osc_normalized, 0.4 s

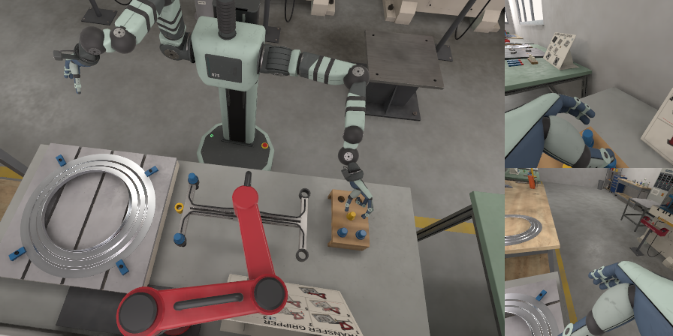R 440 -397 480, 51 -26 -82, -64 -75 -16, 81, tips 13 -10 103, 18 89 104, 3 90 105, -11 90 102. L 574 580 209, 78 -16 -60, -20 -98 0, 48, tips 13 -9 105, 20 -70 105, 5 -69 105, -8 -34 55. Base. Camera 977 260 1201, -45 -6 -89, -19 98 3

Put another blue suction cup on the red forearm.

[0.000, 0.000, 0.000, 0.000, 0.000, 0.000, -1.00, 0.000, 0.000, 0.000, 0.000, 0.000, 0.000, 0.000, 0.000, 0.000, 0.000, 0.000, 0.000, 0.016, 0.365, -0.339, -0.005, 0.005, 0.022, -0.20, 0.000, 0.000, 0.000, 0.000, 0.000, 0.000, 0.000, 0.000, 0.000, 0.000, 0.000, 0.000, 0.000, 0.000, 0.000]
